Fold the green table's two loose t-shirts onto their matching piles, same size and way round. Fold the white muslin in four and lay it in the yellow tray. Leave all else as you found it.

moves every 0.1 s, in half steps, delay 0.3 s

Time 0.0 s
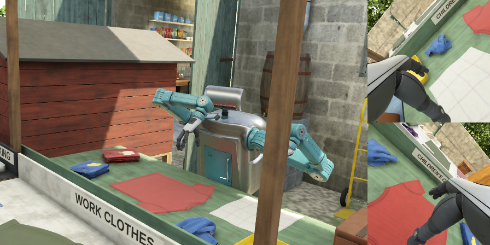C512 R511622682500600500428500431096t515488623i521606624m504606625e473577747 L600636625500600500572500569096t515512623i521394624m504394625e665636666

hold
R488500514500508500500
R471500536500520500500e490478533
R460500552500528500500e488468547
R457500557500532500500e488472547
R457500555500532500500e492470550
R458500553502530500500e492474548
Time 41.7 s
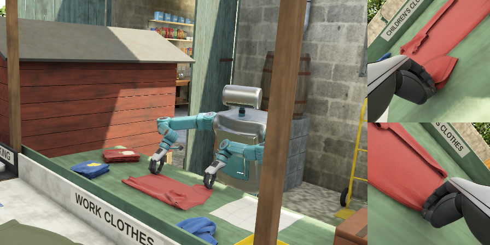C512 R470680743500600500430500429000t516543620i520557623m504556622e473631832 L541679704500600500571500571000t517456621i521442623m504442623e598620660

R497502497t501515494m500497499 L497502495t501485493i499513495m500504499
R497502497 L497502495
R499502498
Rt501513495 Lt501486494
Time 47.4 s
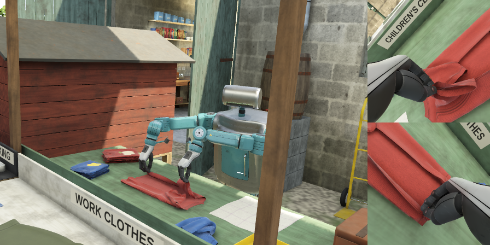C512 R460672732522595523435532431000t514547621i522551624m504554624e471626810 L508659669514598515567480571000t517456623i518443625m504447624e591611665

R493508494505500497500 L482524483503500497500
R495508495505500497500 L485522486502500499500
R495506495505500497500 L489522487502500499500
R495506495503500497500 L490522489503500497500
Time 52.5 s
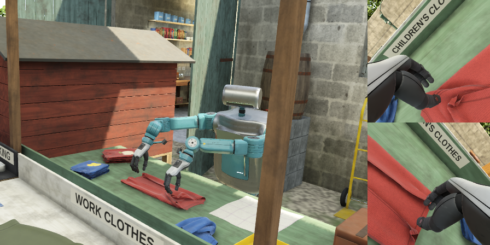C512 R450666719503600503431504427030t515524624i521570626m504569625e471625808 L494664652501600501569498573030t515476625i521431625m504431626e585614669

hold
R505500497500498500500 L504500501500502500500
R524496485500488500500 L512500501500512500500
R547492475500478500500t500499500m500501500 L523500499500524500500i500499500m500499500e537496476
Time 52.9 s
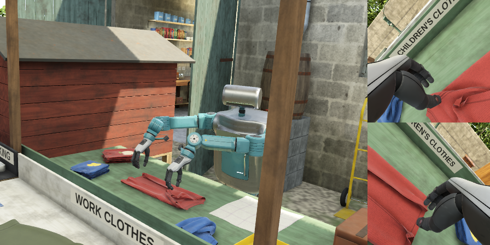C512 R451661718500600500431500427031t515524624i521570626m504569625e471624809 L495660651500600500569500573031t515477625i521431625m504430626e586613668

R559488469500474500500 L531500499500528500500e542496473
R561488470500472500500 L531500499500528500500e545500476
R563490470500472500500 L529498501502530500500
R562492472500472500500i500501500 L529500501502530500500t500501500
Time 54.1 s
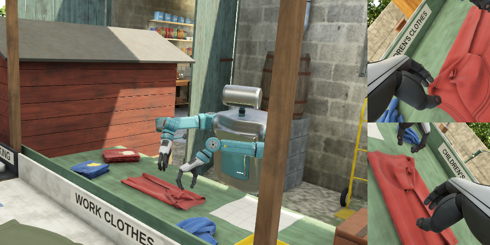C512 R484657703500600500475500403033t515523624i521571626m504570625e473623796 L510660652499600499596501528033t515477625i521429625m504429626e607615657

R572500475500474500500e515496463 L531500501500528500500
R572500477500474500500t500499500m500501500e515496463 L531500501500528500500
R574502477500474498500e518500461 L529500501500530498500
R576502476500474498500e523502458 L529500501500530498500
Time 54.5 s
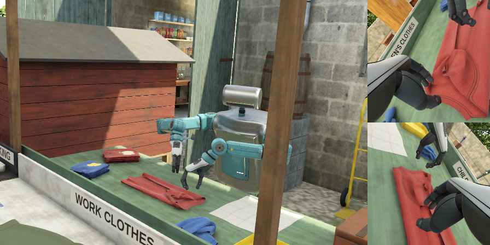C512 R499656697500600500496500400034t515523624i521571626m504571626e476624788 L517660652500600500600500506034t515477625i521429625m504429626e613617656

R578502476500474500500e525502459 L529500501500528500500
R579504478500474500500e527502457 L531500501500528500500t500501500i500499500m500499500
R581504479500474500500 L531502501502528499500
R581504481498474500500 L529500501502528499500
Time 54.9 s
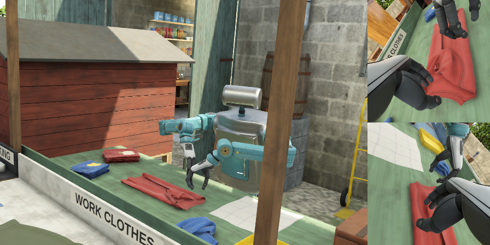C512 R515657691500600500516500401035t515522624i521572626m504572626e480623779 L523660652500600500599500484034t515478625i521429625m504429626e618618655

R583506481498474500500 L529500501500530500500e510500500
R585506482500472500500t500499500i500501500m501501500 L529500501500530500500
R587506480500472500500 L531500501500528500500
R587508480500474498500 L531502501500528500500
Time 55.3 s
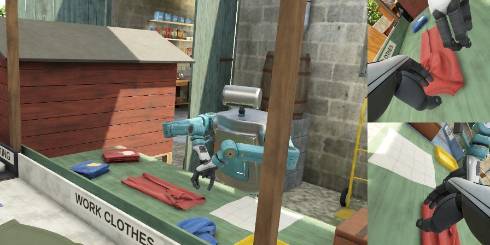C512 R533657687500600500535500406035t515522624i521572626m504572626e487624769 L530660652500600500593500464036t515479624i521428625m504428626e621620654

R587508482500474498500e545480458 L529500499500530500500
R582508485500476500500e542458463 L527500500500528498500
R550506490498486500500e526470478 L516500502500516498500
R517502496
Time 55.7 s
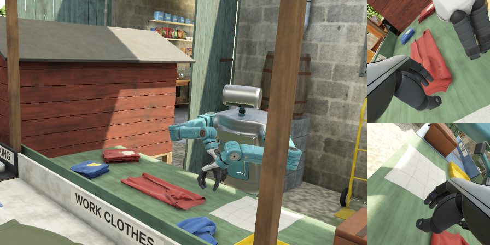C512 R552659682500600500553500415037t515521624i521573626m504573626e497625759 L536660653499600500583501444036t515479624i521428625m504428626e623621654

L500500500
R500498502500500500500 L500500500500500500500
B501500500
R500500500 B508497500
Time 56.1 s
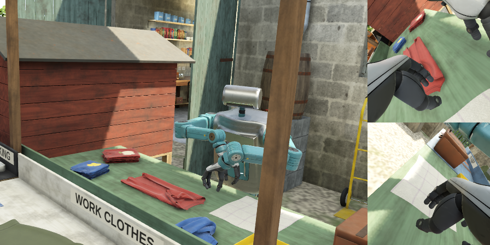C512 R563660680500600500562500422037t515521624i521573626m505573626e503619754 L540660653500600500575500434036t515479624i521428625m504428626e623621654

B521491500
B534485499
B544481499
B550479499
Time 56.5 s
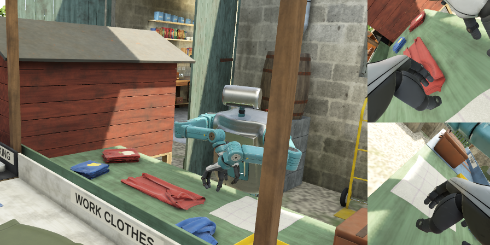C512 R562660680500600500563500422037t515521624i521573626m505573626e501619754 L539660652500600500575500434036t515479624i521428625m504428626e622621654

B550479499
B545481499
B535485500
B523490500
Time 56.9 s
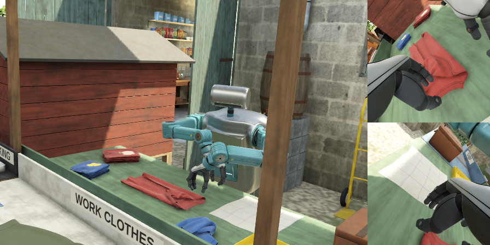C512 R543660673500600500562500422037t515521624i521573626m505573626e483619747 L520660645500600500575500434036t515479624i521428625m504428626e603621647

hold
hold
hold
hold
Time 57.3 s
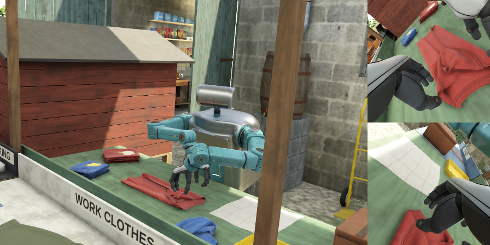C512 R526660666501600500562500422037t515521624i521573626m505573626e466619741 L502660639500600500575500434036t515479624i521428625m504428626e586621640

hold
hold
hold
R505526495500498500500e505496497 L500526498t500501500i500499500m500499500
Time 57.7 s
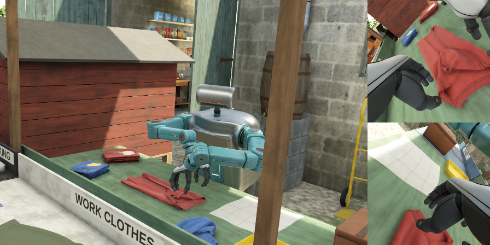C512 R526660667500600500562500422037t515521624i521573626m505573626e466619741 L503660639500600500575500434036t515479624i521428625m504428626e586621640

R511550490500496500500e510506492 L501550496500502500500
R511556488500496500500e515520491 L501558494i500499500
R509550490500496500500e515526491 L501552496t500501500i500499500m500499500
R508544492500494500500 L500542498500502500500
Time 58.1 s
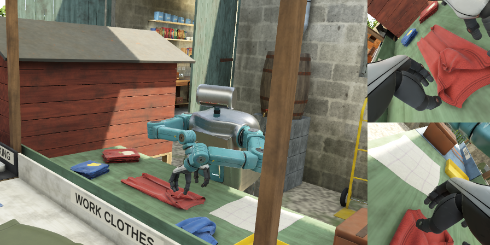C512 R527662666500600500563500422037t515521624i521573626m505573626e466619741 L503662639500600500575500434036t515479624i521428625m504427626e586622640

R508538492500494500500t501499500i500501500 L500538498t500501500
R508532492500496500500 L500532498
R505524495500496500500 L500524498498502500500t500501500i500499500m500499500
R503516497500494502500 L500516498
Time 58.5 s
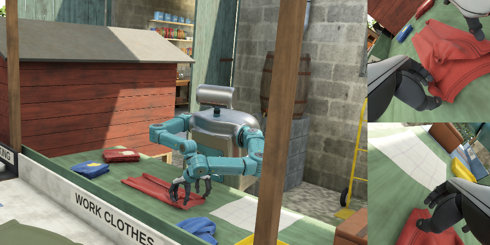C512 R529673664500600500565500424037t515521624i521573626m505573626e469623739 L503673638500600500574500433038t515480624i521426625m504426626e586627641

R500510498 L500512500500502500500
R502506499500498500500 Lm500499500
Rt499500500
hold
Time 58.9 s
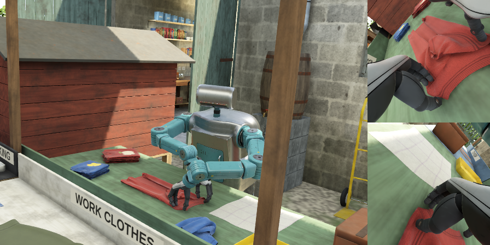C512 R530679663500600500568500427038t515520624i521574626m505573626e472627738 L503678638500600500573500432039t515480624i521426625m504426625e586629641

Rt499501500 Lm500498501
Rt500503500i500498500m500499500 Lt500497500i500501500m500499501
R498504500t500507499i500495499m500497499 Lt501493499i500504499m500501500
R498504501t500501500i500499500m500499500 L500508500t500499500i500500501m500500501
Rt500506499i500496499m500498499 Lt500495499i500503500m500501500
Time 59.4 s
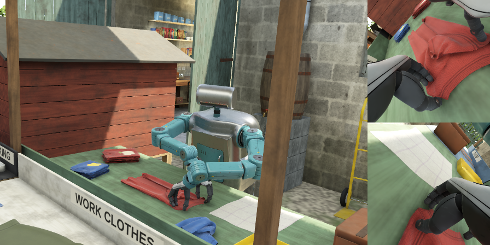C512 R530679663499600500569501428039t515519624i521574626m505573626e472627737 L503678638499600500573501431039t515481624i521426625m504426624e586630641

R498504501t500501500i500499500m500498500 L500508500t500500501i500500501m500500501
Rt500502500i500498500m500499500 L500508502t500499500i500501500m500499501
R497504503t501509498i500495499m500497499 L498508501t500493499i500506499m500502501
R495504503t500503500i500497500m500497500 L497508503t500498500i500502500m500500501
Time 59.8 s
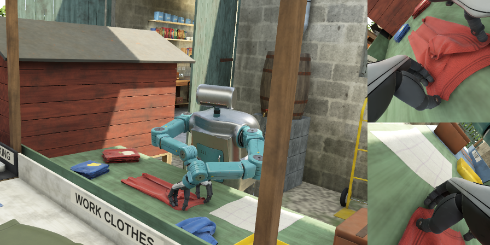C512 R530679663499600500569501428033t515522624i521570625m505571625e472627738 L503678638499600500573501431033t515476624i521428625m504428624e585630641

R495504503t500503501i500497501m500496501 L497508503t500497500i500504500m500503501
R495504503t500501501i500499501m499497501 L497508503m500503501
R493504502t500502501i500497500m499496500 L497508503t500497500i500504500
R493504504m500499499 L497508503m500503501
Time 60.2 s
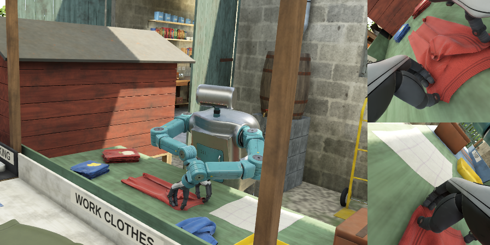C512 R529679664499600500569501428025t515527623i521566625m505568625e471627738 L502679639499600500573501431026t515472624i521432625m504431624e585630641

R495504505t500509498i500491498m500496499 L497508503t500497500i500503500m500503501
R495504505t501518494i499486496m501493498 L497508503m500503501
R495504503t502523491i499483494m500491497 L497508503t500497500i500503500m500503501
R495504503m500492497 L497508503t500495499m500499501
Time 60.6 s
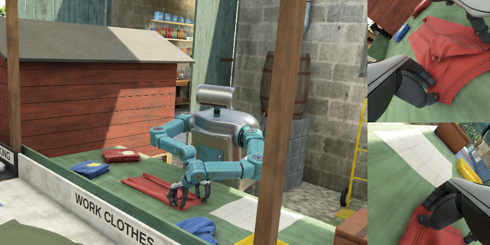C512 R528679664500600500569500428018t516531624i521563625m504564625e470627739 L501679640499600500573501431019t515470624i521437625m504436624e584630641

R495502503t502515494i500489496m500495498 L497506503t501484495i499508498m500502499
R495502503t502515494 L497506503t502476491i499513495m500506498
Rt502516493i499487495m500497499 L497506503t502478491i499513495
R498500501m500496500 Lt502486494i500510496m500504499
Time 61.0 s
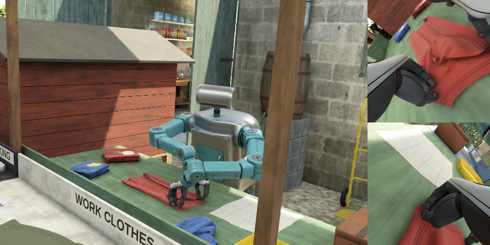C512 R527679665500600500569500428000t516541621i520555623m504555622e469628740 L500679641499600500573501431010t515466624i521441624m504441624e584630641

R498500501t502515494 L500504500t500511504i501495502m500496503
Lt500509504i500496502
Rt502514495i500487495 L500504500t501498499i500503499m500499501
Rt503515494i500486495m500496499 Lt500500502i500500502m500500503
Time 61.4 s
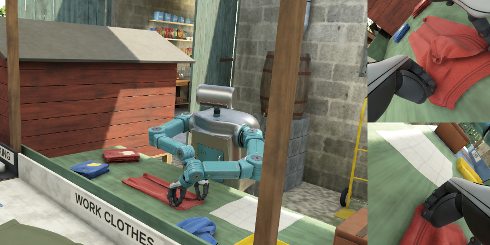C512 R527679666500600500569500428000t515542621i520555624m504554623e468628740 L500679641500600500573500431000t515454620i521446623m504445622e583630642

Rt503517493i500484494m500495498
Rt503518492i499484493m501494498 Lt499501502i500500502m500501502
Rt503519492i498484493 Lt500497501i500503501m500503501
L500508500t500495500i500504500m500503501
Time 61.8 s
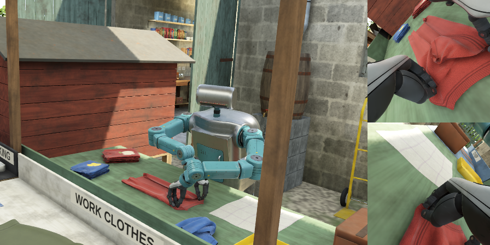C512 R527679666500600500569500428000t515542622i521555624m504553623e468628740 L499679641500600500573500431000t515459623i521446624m504446624e583630642

Ri497484493 Lt500494500i500505499m500503501
Rt503520491m500494497 Lt500494499i500505499m500504501
Lm500504501
Ri502482492 Lt502486496i499509497m500504499
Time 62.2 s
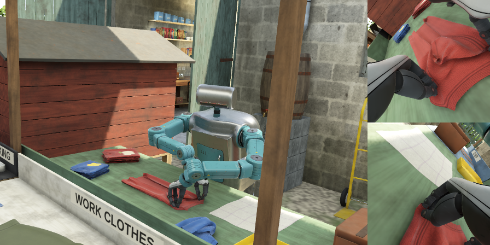C512 R527679666500600500569500428000t515543622i522554625m505553624e468628740 L499678641499600500573500431000t515459625i521449626m504449625e583630642

R498502500t505520491 Lt503474490i498515493m500506496
Lt504466485i497520490m500508495
hold
hold
